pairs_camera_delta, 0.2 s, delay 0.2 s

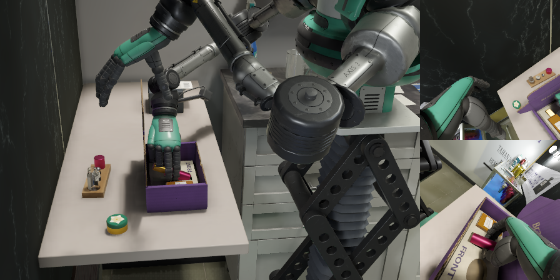R -92 80 1268, -3 92 40, 10 40 -91, 17, tips 17 29 124, 24 62 125, 7 60 125, -10 43 56, -22 42 51. L -138 -83 986, -1 90 44, 99 -4 11, 96, tips 15 12 123, 21 -106 124, 4 -106 125, -13 -107 122, -28 -104 102. Base. Camera 660, 2 -90 -44

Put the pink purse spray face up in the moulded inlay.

R: position x=+4 y=-2 z=+0 rotation rx=-0.1 ry=+0.0 rz=+0.0 grip=-15 thumb thumb_x=+0 thumb_y=+11 thumb_z=-3 index index_x=+0 index_y=-7 index_z=-2 middle middle_x=+0 middle_y=-4 middle_z=-2 ring ring_x=+0 ring_y=-1 ring_z=+0 little little_x=+0 little_y=+0 little_z=+0 | L: position x=-1 y=+1 z=+0 rotation rx=+0.0 ry=+0.0 rz=-0.1 | base forward=+0 left=+0 turn_left=+0.0
